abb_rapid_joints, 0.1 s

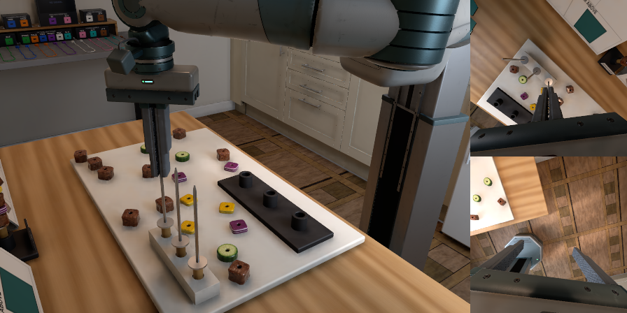R joints -18 128 24 123 -58 72 -130, 450 -369 294, 0 0 -100, -14 -99 0, 128. L joints 95 42 -91 74 -87 94 -81, 715 347 178, 0 0 -100, 92 -40 0, 3. Torso joints 723. Base. Camera 775 934 496, -27 -85 -46, -95 30 1
T_ROB_R: MoveAbsJ [-18.3,128.2,24.1,123.0,-58.2,72.1,-130.0], vmax, fine, tool0;
T_ROB_R: g_MoveTo 128.0;
T_ROB_L: MoveAbsJ [94.8,41.8,-90.5,74.2,-87.3,93.5,-81.0], vmax, fine, tool0;
T_ROB_L: g_MoveTo 3.2;
Set_torso [722.9];
Set_base [0.0,0.0,0.0];

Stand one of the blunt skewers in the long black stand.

T_ROB_R: MoveAbsJ [-18.3,128.2,24.1,123.0,-58.2,72.2,-130.0], vmax, fine, tool0;
T_ROB_L: MoveAbsJ [96.7,41.8,-89.9,75.0,-86.3,95.6,-80.2], vmax, fine, tool0;
T_ROB_L: g_MoveTo 0.1;
Set_base [0.0,0.1,0.0];
